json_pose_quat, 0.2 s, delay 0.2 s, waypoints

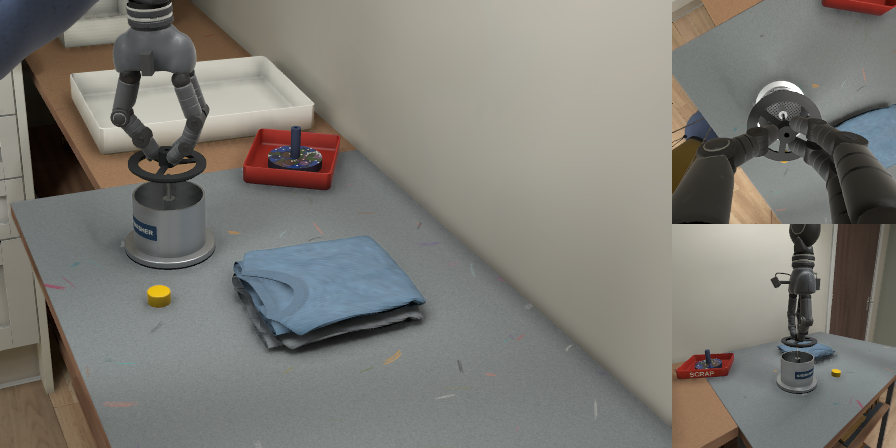R 649 -132 166, 4 -5 -100, 61 -79 7, 12, tips 0 -18 176, 15 16 178, -15 17 178. Camera -198 -1181 776, 67 57 -48, 67 -74 5
{"arm": {"position": [0.649, -0.132, 0.166], "rotation": [0.033, 0.945, 0.324, 0.010], "gripper": 0.012, "thumb": [0.000, -0.018, 0.176], "index": [0.015, 0.016, 0.178], "middle": [-0.015, 0.017, 0.178]}}

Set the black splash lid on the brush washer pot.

{"arm": {"position": [0.653, -0.129, 0.145], "gripper": 0.000, "thumb": [0.000, -0.009, 0.173], "index": [0.015, 0.009, 0.176], "middle": [-0.015, 0.010, 0.176]}}
